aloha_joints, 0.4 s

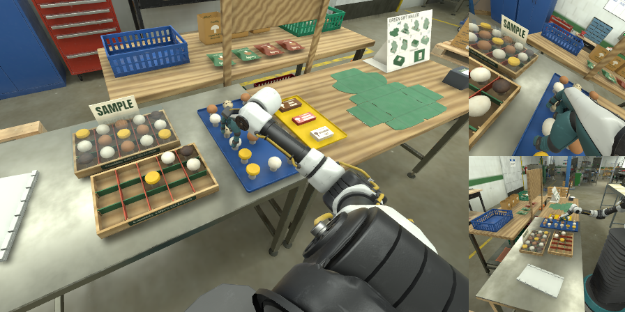R joints 10 49 100 45 -66 27, 503 -455 932, 7 19 -98, 97 -25 3, 42, tips 15 8 124, 15 86 126, 7 44 74, -10 40 66, -21 39 60. Torso joints 369. Base. Head -43 46. Camera 61 -61 1471, 49 -47 -73, -68 -73 1
[0.177, 0.864, 1.750, 0.791, -1.148, 0.463, 0.44, 0.015, 0.008, 0.124, 0.015, 0.086, 0.126, 0.007, 0.044, 0.074, -0.010, 0.040, 0.066, -0.021, 0.039, 0.060, 0.369, 0.000, 0.000, 0.000, -0.751, 0.800]

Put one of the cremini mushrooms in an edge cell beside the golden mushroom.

[0.108, 1.038, 1.585, 0.902, -0.981, 0.617, 0.44, 0.015, 0.008, 0.124, 0.015, 0.086, 0.126, 0.007, 0.044, 0.073, -0.010, 0.040, 0.066, -0.022, 0.039, 0.059, 0.369, 0.000, 0.000, 0.000, -0.748, 0.800]
